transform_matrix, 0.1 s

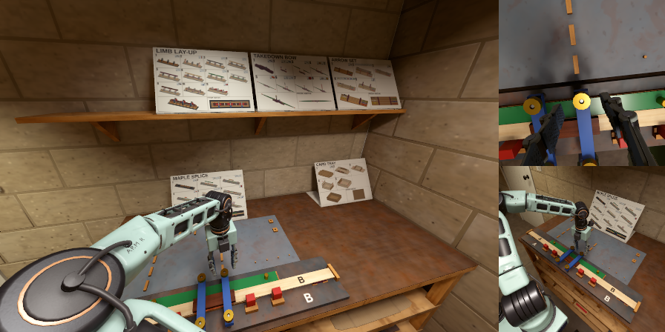R 443 108 111, 0 -1 -100, 15 -99 1, 60. Base. Camera 10 114 691, 90 -21 -39, -23 -97 0
matrix: 0.989 0.148 0.000 0.443 0.148 -0.989 -0.005 0.108 -0.001 0.005 -1.000 0.111; gripper: 0.060
base: 0.000 0.000 0.000

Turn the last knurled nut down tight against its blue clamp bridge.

matrix: 0.989 0.147 -0.001 0.444 0.147 -0.989 -0.005 0.108 -0.002 0.005 -1.000 0.154
